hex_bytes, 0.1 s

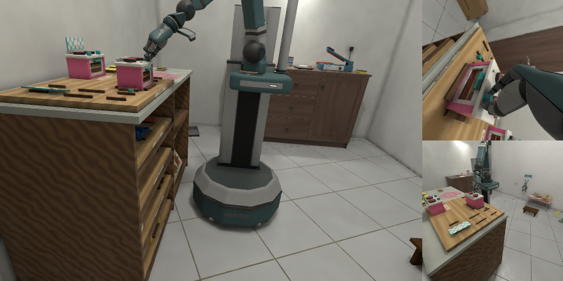R -241 79 993, -52 84 18, -35 -1 -94, 5, tips 14 33 124, 15 61 125, 7 45 62. Base. Camera 1012, 2 39 92, 100 -6 0

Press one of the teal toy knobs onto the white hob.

7FF7FF7FC800800800ED98017D880080081C7F4800800800800800800
